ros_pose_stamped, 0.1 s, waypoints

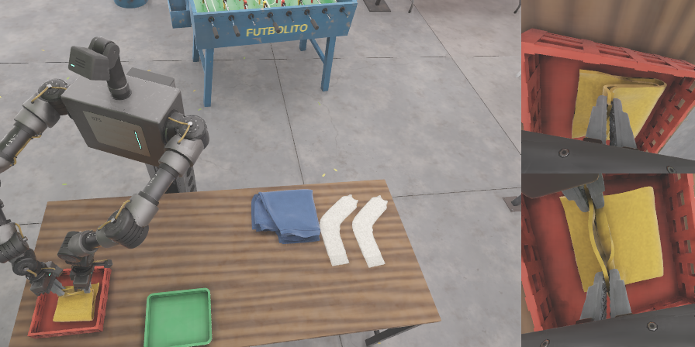R 607 -107 870, 13 34 -93, 88 38 27, 6. L 569 -17 870, 31 -4 -95, 88 39 27, 6. Base. Camera 768 636 2239, -57 -10 -82, -27 96 8
right_pose: {position: {x: 0.6074, y: -0.1069, z: 0.8701}, orientation: {x: -0.524, y: -0.831, z: -0.184, w: 0.035}}
right_gripper: {position: 0.0062}
left_pose: {position: {x: 0.5695, y: -0.0172, z: 0.8703}, orientation: {x: 0.549, y: 0.821, z: 0.071, w: 0.140}}
left_gripper: {position: 0.0061}
base: {forward: 0.0000, left: 0.0000, turn_left: 0.000}

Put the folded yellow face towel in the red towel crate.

right_pose: {position: {x: 0.5972, y: -0.1110, z: 0.8581}, orientation: {x: -0.524, y: -0.831, z: -0.180, w: 0.037}}
right_gripper: {position: 0.0074}
left_pose: {position: {x: 0.5591, y: -0.0217, z: 0.8579}, orientation: {x: 0.549, y: 0.822, z: 0.066, w: 0.135}}
left_gripper: {position: 0.0058}
base: {forward: -0.0001, left: 0.0000, turn_left: 0.000}
